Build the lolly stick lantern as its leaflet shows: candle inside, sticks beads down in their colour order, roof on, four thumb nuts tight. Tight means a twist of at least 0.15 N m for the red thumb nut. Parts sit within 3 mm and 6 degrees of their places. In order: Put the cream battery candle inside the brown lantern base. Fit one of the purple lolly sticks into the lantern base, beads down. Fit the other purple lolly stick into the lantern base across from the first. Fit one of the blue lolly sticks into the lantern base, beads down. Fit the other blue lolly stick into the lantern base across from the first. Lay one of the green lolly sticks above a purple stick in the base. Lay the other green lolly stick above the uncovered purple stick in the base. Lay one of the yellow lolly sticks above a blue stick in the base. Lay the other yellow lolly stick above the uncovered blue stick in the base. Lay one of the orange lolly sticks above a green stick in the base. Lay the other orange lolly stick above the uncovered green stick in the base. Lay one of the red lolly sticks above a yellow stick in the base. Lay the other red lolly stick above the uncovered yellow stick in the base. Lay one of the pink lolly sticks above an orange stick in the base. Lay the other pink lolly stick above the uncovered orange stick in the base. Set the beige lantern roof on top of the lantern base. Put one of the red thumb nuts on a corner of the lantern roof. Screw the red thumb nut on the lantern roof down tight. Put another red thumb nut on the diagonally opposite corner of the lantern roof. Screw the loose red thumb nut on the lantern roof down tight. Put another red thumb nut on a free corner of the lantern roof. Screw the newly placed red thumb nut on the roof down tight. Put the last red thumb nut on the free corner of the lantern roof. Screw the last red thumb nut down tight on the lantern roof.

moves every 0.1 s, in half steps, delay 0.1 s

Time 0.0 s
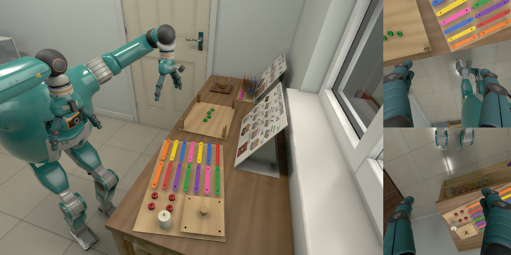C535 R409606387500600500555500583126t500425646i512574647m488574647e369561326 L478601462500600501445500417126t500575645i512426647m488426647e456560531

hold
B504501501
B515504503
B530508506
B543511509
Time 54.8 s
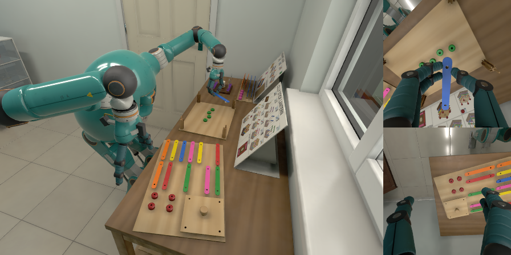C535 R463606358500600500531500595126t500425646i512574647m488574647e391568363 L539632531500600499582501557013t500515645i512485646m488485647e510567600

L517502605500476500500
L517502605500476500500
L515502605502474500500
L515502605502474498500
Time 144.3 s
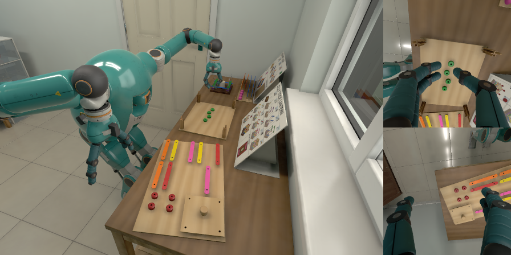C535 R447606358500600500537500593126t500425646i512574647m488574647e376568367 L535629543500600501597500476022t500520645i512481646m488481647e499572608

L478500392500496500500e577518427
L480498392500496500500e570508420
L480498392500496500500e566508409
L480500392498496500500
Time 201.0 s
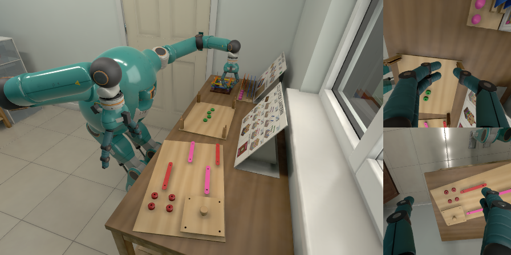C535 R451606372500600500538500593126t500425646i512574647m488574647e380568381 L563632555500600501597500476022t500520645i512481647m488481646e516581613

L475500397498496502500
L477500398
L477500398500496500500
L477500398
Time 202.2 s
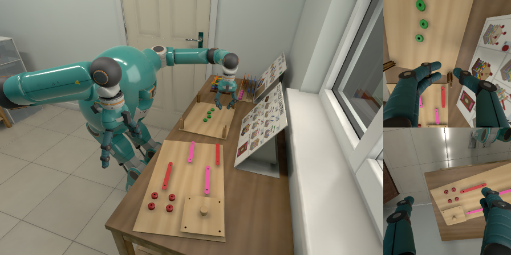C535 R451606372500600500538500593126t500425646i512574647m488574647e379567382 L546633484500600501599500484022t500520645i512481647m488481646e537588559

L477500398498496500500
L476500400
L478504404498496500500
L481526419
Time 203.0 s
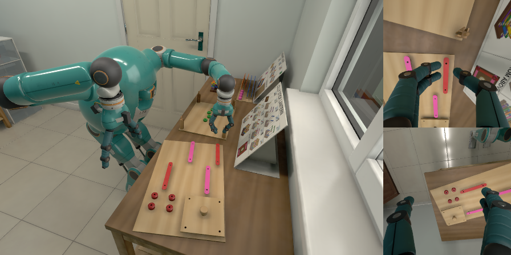C535 R451606372500600500538500593126t500425646i512574647m488574647e379567382 L538643449500600501599500488022t500520645i512481647m488481646e527592522

L494546477
L498524489
hold
hold
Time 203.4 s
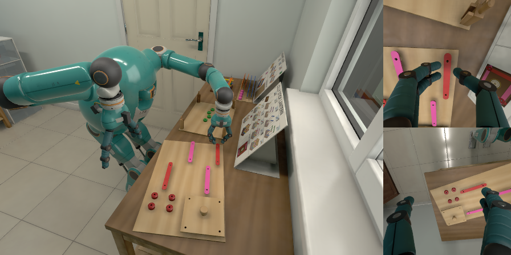C535 R451606372500600500538500593126t500425646i512574647m488574647e379567382 L537655443500600500599500488022t500520645i512481647m488481646e524597517

hold
hold
L500514498
L501528496500498500500
L498538498
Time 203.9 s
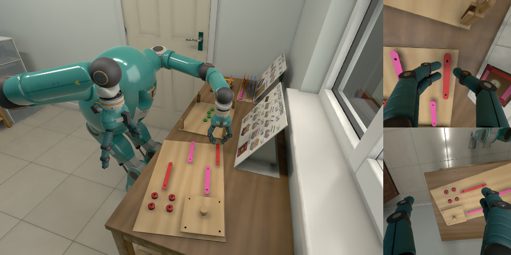C535 R451606372500600500538500593126t500425646i512574647m488574647e379567382 L537656443500600500599500488022t500520645i512481647m488481646e524598517

L500538498t500496500i500504500m500503500
L502530500i500505500m500504500
L500516500t500496500i500505500
Lt500496500i500505500m500504500
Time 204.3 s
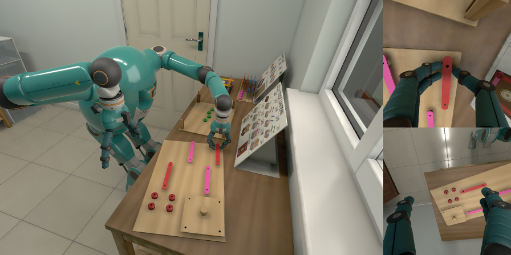C535 R451606372500600500538500593126t500425646i512574647m488574647e379567382 L537663443500600500599500489018t500518645i512483647m488483646e523602516

Lt500501500i500501500m500504500
Lt500497499i500502499m500501500
Lt500494497i500504498m500503498
Lt500490497i500506498m500505498
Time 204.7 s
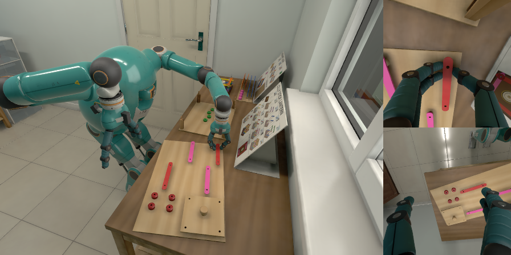C535 R451606372500600500538500593126t500425646i512574647m488574647e379567382 L537664443500600500599500489016t500518646i512485647m488485647e523602516

L500502500t500491497i500506498
L500498500
L500480500
L500456500i500507498m500506498
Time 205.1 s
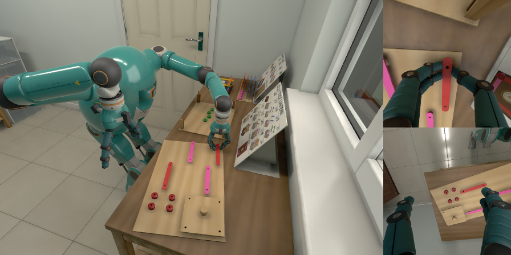C535 R451606372500600500538500593126t500425646i512574647m488574647e379567382 L537664443500600500599500489014t500516645i512485646m488485646e523602516

L501426504500502500500
L502404513500504500500
L504396523500508500500
L507404538500512500500
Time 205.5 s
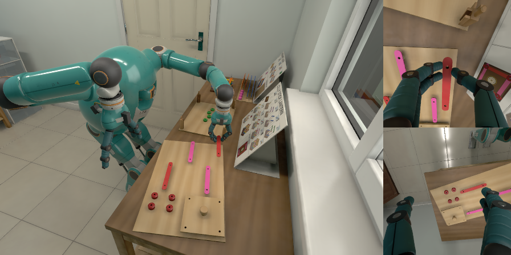C535 R451606372500600500538500593126t500425646i512574647m488574647e379567382 L537652444500600500599500488013t500516645i512485647m488485646e525594518

L511424561500520500500
L514448586502528500500
L517474601502532500500
L518494605502534500500
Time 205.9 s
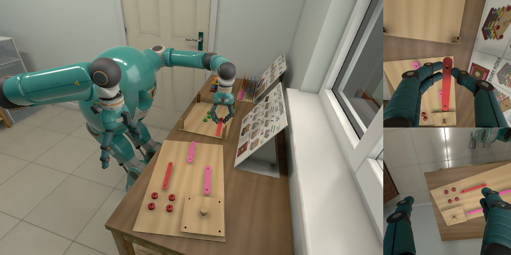C535 R451606372500600500538500593126t500425646i512574647m488574647e379567382 L539633454501600500597499476013t500516645i512485647m488485646e531586530

L520500606502534502500
L520500608500534502500e515488611
L518502607500534500500e507484611
L518500607502534500500e499490602
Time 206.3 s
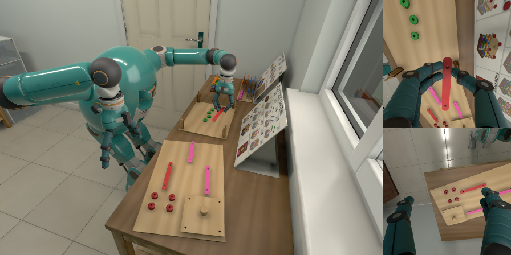C535 R451606372500600500538500593126t500425646i512574647m488574647e379568382 L543631480500600499586500449013t500516645i512485647m488485646e536586554

L518500605502534500500
L520500606502534500500
L520502608502534502500
L518498607500534500500
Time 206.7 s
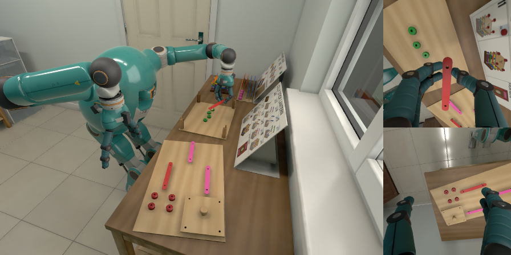C535 R451606372500600500538500593126t500425646i512574647m488574647e379568382 L548631504501600500570500429013t500516645i512485647m488485646e535584577

L518500607500534500500
L518500605502536500500
L518500605502536500500
L518500605500534500500
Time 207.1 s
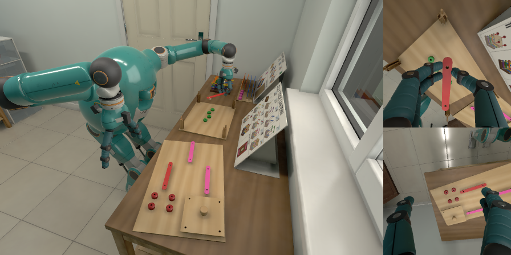C535 R451606372500600500538500593126t500425646i512574647m488574647e379568382 L551631525500600500552500415013t500516645i512485647m488485646e527583598

L518500607500534500500
L520500608502534500500
L520500608502534500500
L518500605500534500500
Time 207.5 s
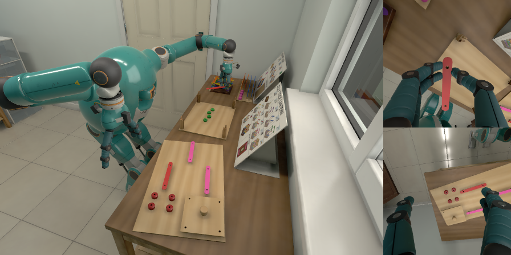C535 R451606372500600500538500593126t500425646i512574647m488574647e379568382 L555631549500600500528500404013t500516645i512485647m488485646e515579614

L518500605500536500500
L518500607502536500500
L518500607502534498500
L518500605500534498500
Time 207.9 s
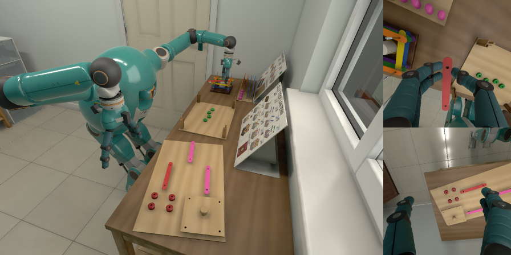C535 R451606372500600500538500593126t500425646i512574647m488574647e379568382 L560631575500600500498500400013t500516645i512485647m488485646e503574623

L519500603500534500500
L516502595500532500500
L512512565502522500500
L506522532502512500500
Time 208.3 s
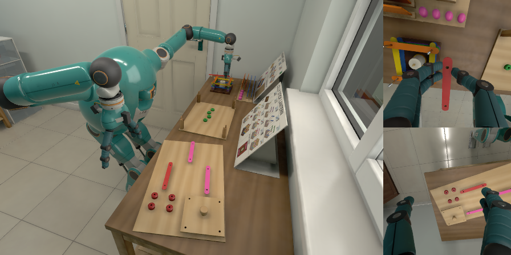C535 R451606372500600500538500593126t500425646i512574647m488574647e379568382 L564631598500600500474500404013t500516645i512485647m488485646e495569627

L504516511
L501504504
L500500500500500498500
hold
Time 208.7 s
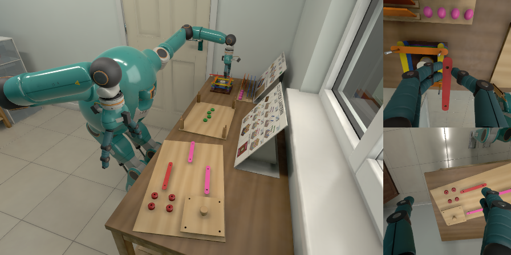C535 R451606372500600500538500593126t500425646i512574647m488574647e379568382 L565634602499600500469500405013t500516645i512485647m488485646e495569627

hold
L509502506
L518504512
L522504514
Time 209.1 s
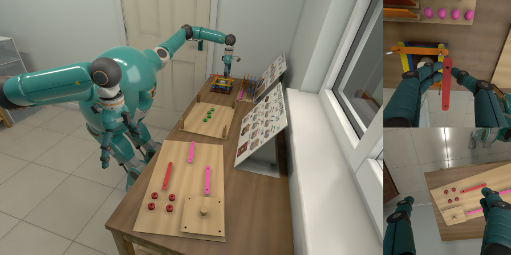C535 R451606372500600500538500593126t500425646i512574647m488574647e379568382 L566634603500600501469501405013t500516645i512485647m488485646e495569627

L520504512500502500500
L513504509
L506506503
L502508500
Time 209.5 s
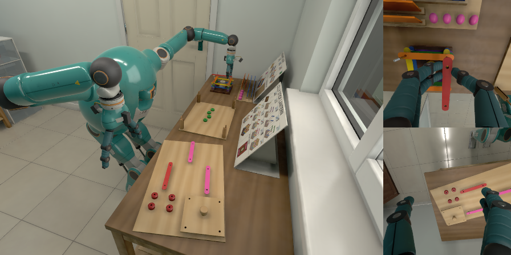C535 R451606372500600500538500593126t500425646i512574647m488574647e379568382 L570635606500600500468500405013t500516645i512485647m488485646e498571626

L500510500
L500512500
L500512500
L500508500
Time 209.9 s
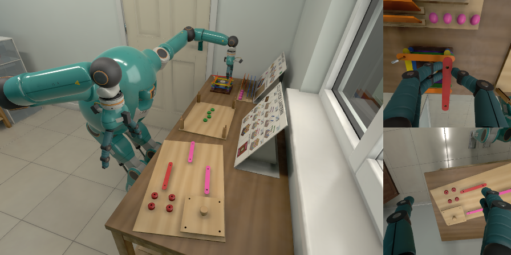C535 R451606372500600500538500593126t500425646i512574647m488574647e379568382 L570637606500600500468501405013t500516645i512485647m488485646e498572626

L500504500
hold
hold
hold
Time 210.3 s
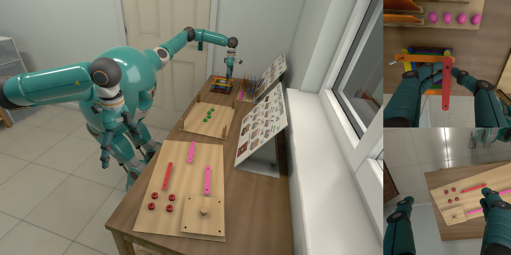C535 R451606372500600500538500593126t500425646i512574647m488574647e379568382 L570638606500600501468501405013t500516645i512485647m488485646e498572626

L500512500
L500524500
L500532500
L500532500t500495498i500505498m500505498
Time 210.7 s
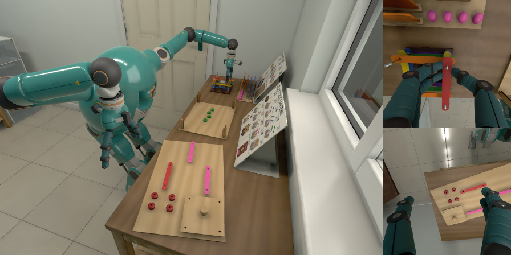C535 R451606372500600500538500593126t500425646i512574647m488574647e379568382 L570642606500600501468501405013t500516645i512485647m488485646e499572626

L500524500t500498499i500502499m500502499
L500512500t500501500i500499500m500499500
Lt500502500i500498500m500497500
L500502500t500503500i500497500m500496500
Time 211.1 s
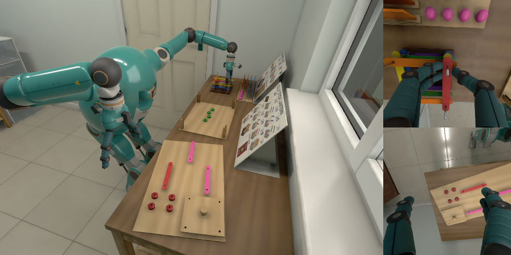C535 R451606372500600500538500593126t500425646i512574647m488574647e379568382 L570646606500600500468501405015t500517645i512485647m488485646e499573626

hold
Li500497500
hold
Lt500501500
L500496500
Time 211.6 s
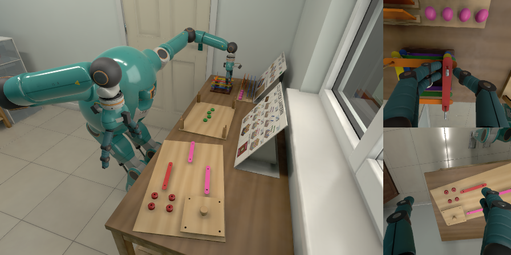C535 R451606372500600500538500593126t500425646i512574647m488574647e379568382 L570646606500600500468501405022t500520645i512481647m488481646e499573626

L500478500
L498456498
L494428489498498500500
L488410475498492500500
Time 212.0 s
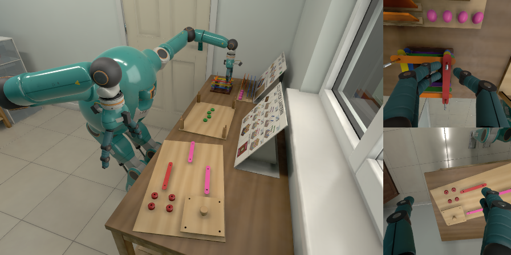C535 R451606372500600500538500593126t500425646i512574647m488574647e379568382 L570639605500600500468500405023t500520645i512480647m488481646e498572626

L475422448500486502500
L464450422500480502500
L459476407500476502500
L456492402500474502500
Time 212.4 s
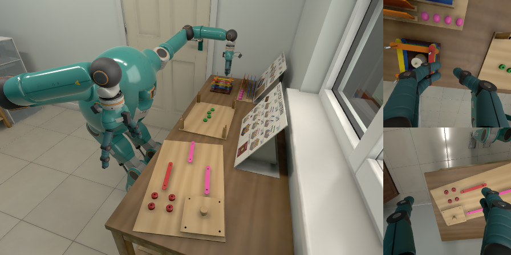C535 R451606372500600500538500593126t500425646i512574647m488574647e379568382 L564625592500600500480500402023t500520645i512480647m488481646e497570626

L454500400500472500500
L454500400500472500500
L454500400500472502500
L456500400498472502500e542518473
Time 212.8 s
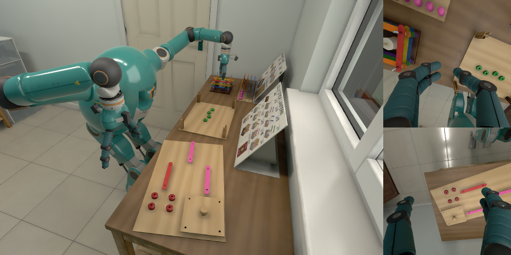C535 R451606372500600500538500593126t500425646i512574647m488574647e379568381 L555624573501600501498501400023t500520645i512480647m488481646e501572624

L456500400498472502500e548514464
L454498400500474502500
L454502400500474502500
L456502400498472500500
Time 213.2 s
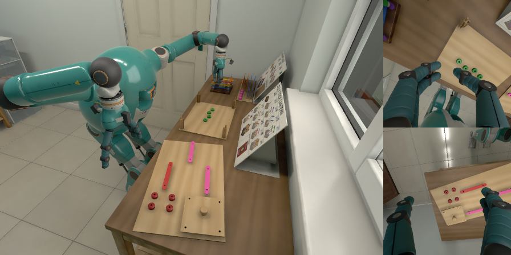C535 R451606372500600500538500593126t500425646i512574647m488574647e379568381 L545624550500600501518501402023t500520645i512480647m488481646e512576616

L456500400498472500500
L454500400500472502500e556510419
L454500400500472502500e552504410
L454500400500472500500e547506403
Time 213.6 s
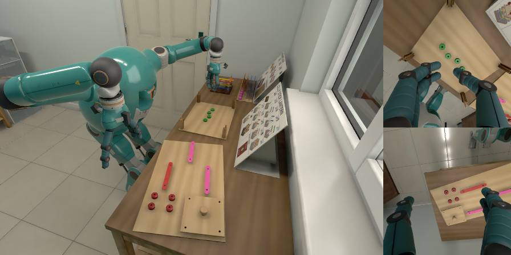C535 R451606372500600500538500593126t500425646i512574647m488574647e380568381 L533624525500600500540500409023t500520645i512480647m488481646e525581601

L454500400500472500500
L454500400498472502500
L454500400498472502500
L456500400500474500500
